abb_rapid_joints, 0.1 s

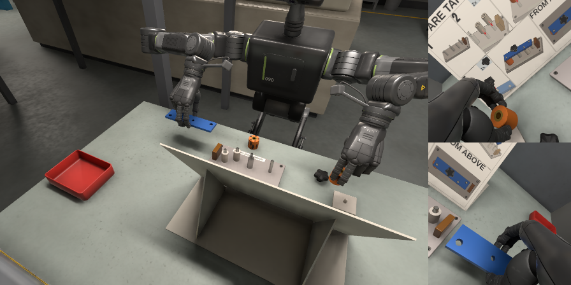R joints 110 56 -81 124 -110 87 -112, 479 -194 952, 0 0 -100, 100 0 0, 38, tips 15 20 124, 24 73 125, 6 73 125, -10 43 56, -22 42 51. L joints 140 64 -117 117 82 -64 48, 504 266 959, 0 0 -100, -99 12 0, 27, tips 16 -27 124, 25 -69 125, 6 -69 124, -10 -41 58, -22 -41 52. Torso joints 177. Base. Camera 1004 149 1426, -66 -32 -68, -44 90 1
T_ROB_R: MoveAbsJ [110.1,55.6,-81.1,124.2,-109.7,87.5,-112.2], vmax, fine, tool0;
T_ROB_R: g_MoveTo 38.1;
T_ROB_R: Set_thumb [15.4,19.6,124.3];
T_ROB_R: Set_index [23.5,72.6,125.3];
T_ROB_R: Set_middle [6.1,72.8,124.8];
T_ROB_R: Set_ring [-9.7,42.9,55.8];
T_ROB_R: Set_little [-21.8,41.7,50.9];
T_ROB_L: MoveAbsJ [139.5,63.8,-116.9,116.7,82.4,-64.3,47.9], vmax, fine, tool0;
T_ROB_L: g_MoveTo 26.8;
T_ROB_L: Set_thumb [15.7,-27.5,123.5];
T_ROB_L: Set_index [24.7,-69.3,124.9];
T_ROB_L: Set_middle [6.3,-69.3,124.3];
T_ROB_L: Set_ring [-9.6,-40.8,57.6];
T_ROB_L: Set_little [-21.5,-40.5,52.4];
Set_torso [176.8];
Set_base [0.0,0.0,0.0];

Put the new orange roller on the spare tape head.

T_ROB_R: g_MoveTo 23.2;
T_ROB_R: Set_thumb [18.3,49.8,115.2];
T_ROB_R: Set_index [22.5,56.9,121.3];
T_ROB_R: Set_middle [6.0,60.0,120.9];
T_ROB_R: Set_ring [-9.8,43.1,55.6];
T_ROB_R: Set_little [-21.4,41.7,50.9];
T_ROB_L: MoveAbsJ [138.6,55.8,-116.0,117.8,82.1,-62.9,55.1], vmax, fine, tool0;
T_ROB_L: g_MoveTo 12.0;
T_ROB_L: Set_thumb [19.0,-63.5,107.5];
T_ROB_L: Set_index [21.6,-49.9,118.9];
T_ROB_L: Set_middle [5.8,-51.6,117.1];
T_ROB_L: Set_ring [-10.6,-41.8,56.6];
T_ROB_L: Set_little [-21.5,-41.5,51.4];
Set_base [0.1,0.0,0.0];
